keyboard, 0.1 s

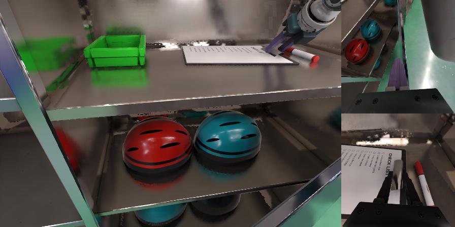R 333 131 578, 0 65 76, 100 0 0, 30. L -60 123 18, 60 73 34, 52 -3 -86, 0. Head -54 33. Camera 997, 0 55 84, 100 0 0

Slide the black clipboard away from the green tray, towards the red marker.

R> x10
